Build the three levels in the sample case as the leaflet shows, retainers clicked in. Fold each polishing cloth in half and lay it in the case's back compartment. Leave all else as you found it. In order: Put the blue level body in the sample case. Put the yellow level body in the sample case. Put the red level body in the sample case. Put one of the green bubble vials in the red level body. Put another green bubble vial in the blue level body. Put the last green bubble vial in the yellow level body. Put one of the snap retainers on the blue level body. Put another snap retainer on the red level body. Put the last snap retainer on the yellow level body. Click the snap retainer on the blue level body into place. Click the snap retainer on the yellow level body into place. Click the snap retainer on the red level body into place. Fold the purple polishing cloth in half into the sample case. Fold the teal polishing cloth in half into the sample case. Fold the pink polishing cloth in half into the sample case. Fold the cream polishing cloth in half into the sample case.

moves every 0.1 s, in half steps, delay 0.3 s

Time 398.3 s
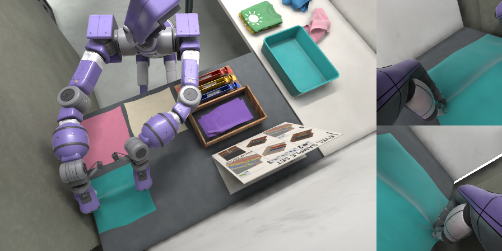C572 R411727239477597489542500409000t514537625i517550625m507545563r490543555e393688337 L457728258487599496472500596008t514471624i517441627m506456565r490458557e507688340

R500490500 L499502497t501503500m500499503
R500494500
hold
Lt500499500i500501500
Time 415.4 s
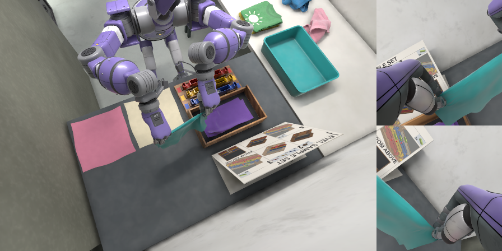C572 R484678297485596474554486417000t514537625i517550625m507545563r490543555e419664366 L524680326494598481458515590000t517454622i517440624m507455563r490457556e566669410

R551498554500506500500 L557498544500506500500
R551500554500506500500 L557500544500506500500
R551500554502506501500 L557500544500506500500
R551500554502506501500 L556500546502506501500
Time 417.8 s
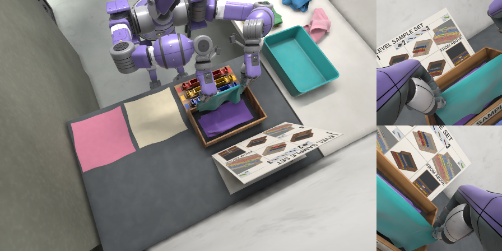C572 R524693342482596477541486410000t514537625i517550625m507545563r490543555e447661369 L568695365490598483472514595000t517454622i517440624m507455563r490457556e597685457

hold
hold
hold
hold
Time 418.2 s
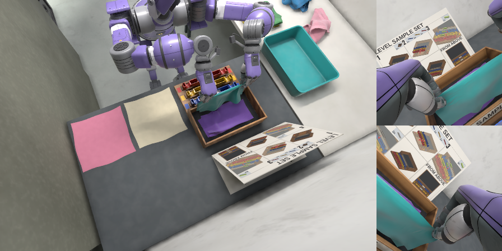C572 R524693342482596478541486410000t514537625i517550625m507545563r490543555e447661369 L568695364490598483472514595000t517454622i517440624m507455563r490457556e597685457

hold
hold
hold
hold
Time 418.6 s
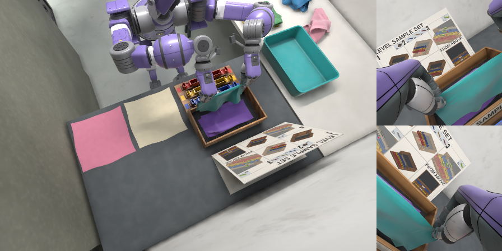C572 R524692342482596478541486410000t514537625i517550625m507545563r490543555e447660369 L568695364490598483472514595000t517454622i517440624m507455563r490457556e597685457

R500502500
R500506500500498500500 L499504502500498500500
R501510498500496500500e494498499 L498510504500496500500
R502516496500494500500 L498518506500494500500
R503520493500494500500 L499522502502494501500
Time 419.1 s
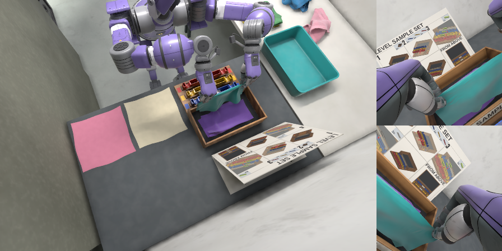C572 R524693342482596477541486410000t514537625i517550625m507545563r490543555e447661369 L568695365490598482471514595000t517454622i517440624m507455563r490457556e597685457

R506522485 L503522493
R509522480502500501500 L508522482504500500500
R511524479504500502500 L510522476
R512522477504500502500 L513522475504500502500
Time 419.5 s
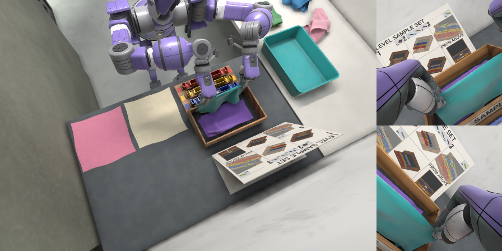C572 R525696340483596477545486411000t514537625i517550625m507545563r490543555e446662368 L568699365491598483468513594000t517454622i517440624m507455563r490457556e597687457

R510520476 L511520474
R509520478502502501500 L511520474502502501500
R510522476504502502500 L511522474502502501500e496500483
R510522476 L512522477504502502500
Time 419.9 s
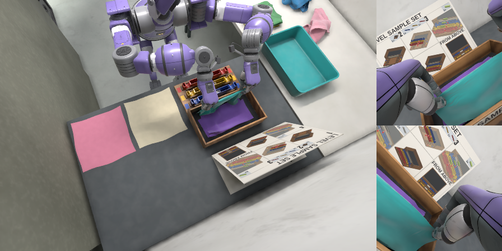C572 R527701336482596479544489411000t514537625i517550625m507545563r490543555e449665368 L570704360490598485468511594000t517454622i517440624m507455563r490457556e597688454

R509522478504502502500 L512520477
R509520478 L510518476503500499500
R511522479502500501500 L511520474504500500500
R510522476502500501500 L513522475
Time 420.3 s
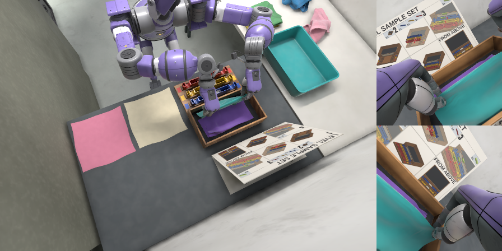C572 R529705331480596482543492410000t514537625i517550625m507545563r490543555e452668368 L573708355489599488470508595000t517454622i517440624m507455563r490457556e596689450

R510522476504500502500 L512522477502502501500
R510520476504502502500 L512522477502502501500
R509520478 L510520476
R509522478502500501500 L511522474504500502500
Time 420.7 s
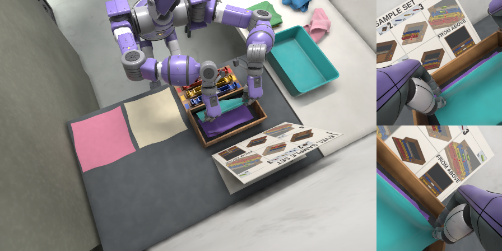C572 R531710326480597484543494410000t514537625i517550625m507545563r490543555e455672368 L575712350489599490470506595000t517454622i517440624m507455563r490457556e595690446

R509522478502500501500e522506505 L513520475504500502500
R510520476504502502500 L510520476
R512520477 L512520477502502501500
R509522478502500501500 L510520476
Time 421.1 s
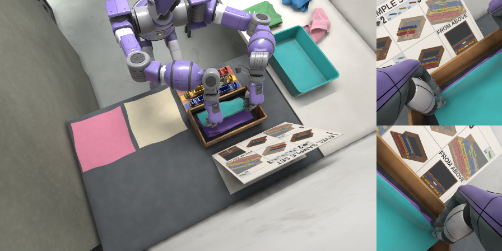C572 R533714322479597486543496410000t514537625i517550625m507545563r490543555e458674369 L577716345488599492470504595000t517454622i517440624m507455563r490457556e594691443

R509520480502500501500 L509520478504500502500
R508516482 L508516482
R507512488502502501500 L508512486502500501500
R504508491 L505508489
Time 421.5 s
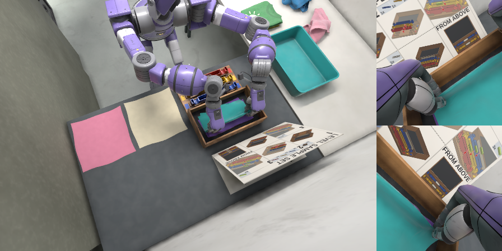C572 R535719317477597488542499409000t514537625i517550625m507545563r490543555e464677371 L579721340487599495471501596000t517454622i517440624m507455563r490457556e592693438

R502504494 L502506494
L501502498
hold
hold
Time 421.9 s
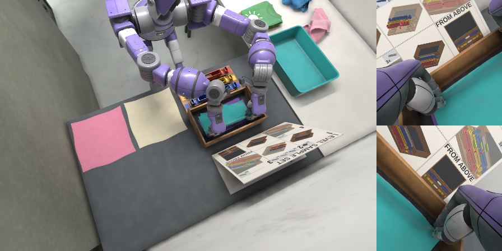C572 R536721315477597490541500409000t514537625i517550625m507545563r490543555e467679372 L580723338486599496472500596000t517454622i517440624m507455563r490457556e591693435

hold
Rt504522492i504480491m500500501r500500501 Lt501480490i503523490m500500501r500500501
Rt502510496i501493496m500499505r500498505 Lt499495496i501512495m500501505r500501504
Rt502497499i499508500m500499509r500499505 Lt498512501i499499500m500501509r500502508
Rt501493500i498513500m500501508r500497507 Lt498517502i499494501m500501506r500501507
Rt502491500i498514500m500500503r500498507 Lt499518503i499492502r500501506
Ri499509501m500500502r500499505 Lt499511501m500500502r500501504
